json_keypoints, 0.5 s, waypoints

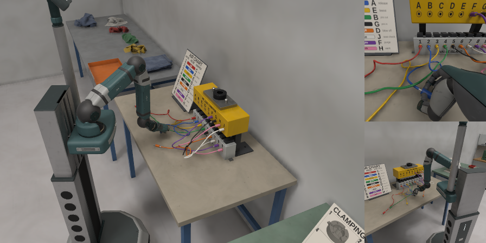R 375 368 848, -13 60 -79, 99 2 -14, 2, tips 17 34 106, 19 58 108, 6 45 63. Base. Camera 516 -1315 2060, 0 83 -56, 100 0 -1
{"arm": {"points": [390.1, 295.8, 942.4, 363.9, 367.8, 849.4, 385.9, 368.3, 846.2], "thumb": [16.8, 34.1, 105.9], "index": [18.9, 57.7, 108.1], "middle": [6.5, 45.0, 63.4]}, "base": [0.0, 0.0, 0.000]}

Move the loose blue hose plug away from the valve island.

{"arm": {"points": [384.2, 301.1, 944.8, 355.7, 375.3, 854.3, 375.3, 375.0, 850.2], "thumb": [18.7, 44.0, 101.1], "index": [20.4, 47.7, 101.9], "middle": [6.5, 45.0, 63.2]}, "base": [0.2, 0.0, 0.000]}
